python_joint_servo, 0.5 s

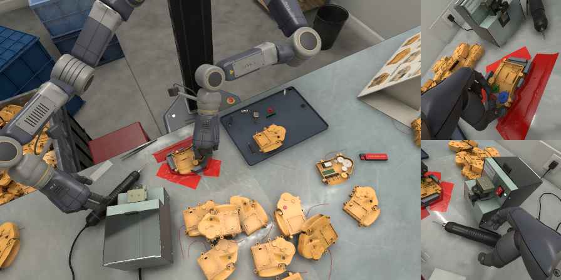R joints 49 68 -36 38 68 -93 -47, 562 -435 82, -23 20 -95, 85 51 -10, 60, tips 15 10 124, 23 84 125, 6 85 125, -10 40 66, -21 39 60. L joints 2 62 -83 82 30 -69 59, 496 -123 24, 2 -2 -100, -91 41 -3, 2, tips 18 -34 106, 19 -57 108, 6 -45 64, -10 -42 58, -22 -41 53. Torso joints 489. Base. Camera 883 -178 738, -50 11 -86, 28 96 -4
right.servo_j([0.847, 1.187, -0.625, 0.664, 1.183, -1.629, -0.828])
right.gripper.move(0.060)
right.move_thumb(0.015, 0.010, 0.124)
right.move_index(0.023, 0.084, 0.125)
right.move_middle(0.006, 0.085, 0.125)
right.move_ring(-0.010, 0.040, 0.066)
right.move_little(-0.021, 0.039, 0.060)
left.servo_j([0.036, 1.090, -1.450, 1.426, 0.523, -1.209, 1.024])
left.gripper.move(0.002)
left.move_thumb(0.018, -0.034, 0.106)
left.move_index(0.019, -0.057, 0.108)
left.move_middle(0.006, -0.045, 0.064)
left.move_ring(-0.010, -0.042, 0.058)
left.move_little(-0.022, -0.041, 0.053)
torso.move(0.489)
base.move(0.000, 0.000, 0.000)

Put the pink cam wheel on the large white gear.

right.move_index(0.024, 0.085, 0.125)
right.move_little(-0.021, 0.040, 0.059)
left.servo_j([0.038, 1.086, -1.452, 1.424, 0.520, -1.205, 1.022])
left.gripper.move(0.006)
left.move_thumb(0.018, -0.030, 0.106)
left.move_index(0.019, -0.060, 0.108)
left.move_little(-0.021, -0.040, 0.053)
